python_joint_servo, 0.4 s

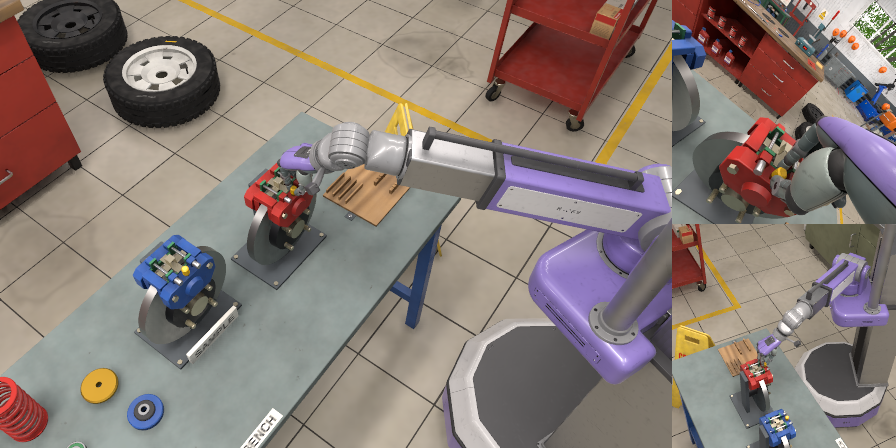R joints -55 102 136 -22 -67 34, 510 555 278, 7 2 -100, 92 39 7, 0, tips 16 42 121, 15 64 122, 6 35 80, -8 29 72, -17 30 63. Torso joints 585. Base. Camera -232 889 1214, 52 -31 -79, -51 -86 0
arm.servo_j([-0.952, 1.778, 0.136, -0.387, -1.167, 0.587])
arm.gripper.move(0.000)
arm.move_thumb(0.016, 0.042, 0.121)
arm.move_index(0.015, 0.064, 0.122)
arm.move_middle(0.006, 0.035, 0.080)
arm.move_ring(-0.008, 0.029, 0.072)
arm.move_little(-0.017, 0.030, 0.063)
torso.move(0.585)
base.move(0.000, 0.000, 0.000)

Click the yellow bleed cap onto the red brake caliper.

arm.servo_j([-0.953, 1.767, 0.135, -0.389, -1.158, 0.591])
arm.move_thumb(0.019, 0.064, 0.110)
arm.move_index(0.019, 0.040, 0.115)
arm.move_middle(0.006, 0.033, 0.074)
arm.move_ring(-0.008, 0.028, 0.065)
arm.move_little(-0.016, 0.030, 0.057)
